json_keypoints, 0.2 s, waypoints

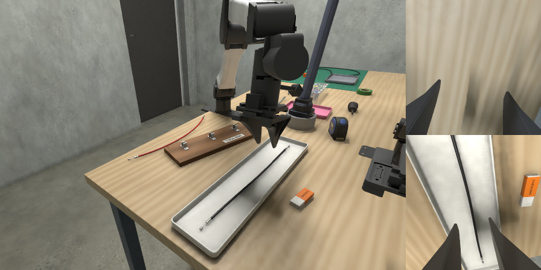R 345 39 98, 19 7 -98, -1 100 7, 36. L 398 295 112, -5 2 -100, 0 100 2, 75. Camera 773 229 351, -65 -60 -46, -66 75 -3
{"right": {"points": [322.6, 31.1, 215.1, 345.6, 11.1, 95.7, 344.8, 67.2, 99.4]}, "left": {"points": [404.9, 293.6, 231.5, 398.2, 343.0, 112.4, 398.5, 248.0, 111.0]}}

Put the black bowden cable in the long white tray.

{"right": {"points": [321.6, 31.0, 218.3, 344.9, 11.3, 98.9, 344.1, 67.4, 102.8]}, "left": {"points": [404.9, 293.6, 231.5, 398.2, 342.9, 112.4, 398.5, 247.9, 110.9]}}
